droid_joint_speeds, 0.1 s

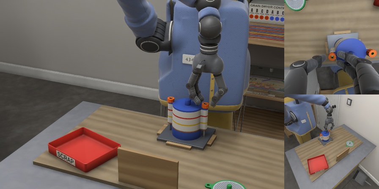R joints 143 15 -118 119 -54 39 -53, 577 45 179, 1 0 -100, -38 -92 0, 31, tips 0 -28 177, 15 26 178, -15 26 178. Torso joints 449. Base. Camera 2094 103 874, -90 -17 -41, -18 98 -1

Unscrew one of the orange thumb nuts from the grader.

[-0.09, 0.04, 0.13, -0.02, -0.18, -0.02, 1.78, 0.80, 0.000, 0.000, 0.000, 0.000, 0.000, 0.000, 0.000, 0.000, 0.000, -0.016, 0.000, 0.000, 0.00]
